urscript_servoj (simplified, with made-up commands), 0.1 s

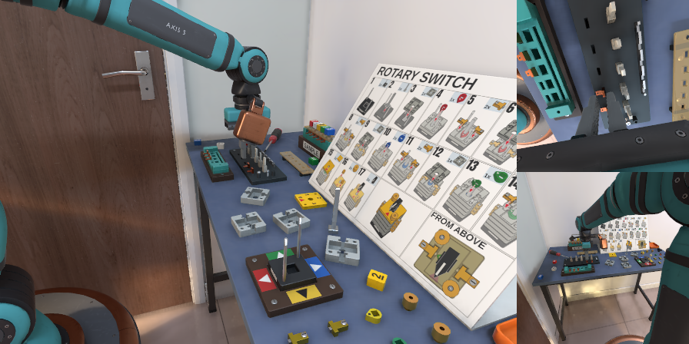R joints -24 3 110 0 67 107, 606 246 834, 0 0 -100, 99 12 0, 14. Camera 487 -517 1119, 17 90 -40, 98 -19 0
servoj([-0.4243, 0.0465, 1.9241, -0.0040, 1.1679, 1.8733])
rq_move(224)

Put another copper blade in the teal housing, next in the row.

servoj([-0.4250, 0.0506, 1.9336, -0.0054, 1.1541, 1.8753])
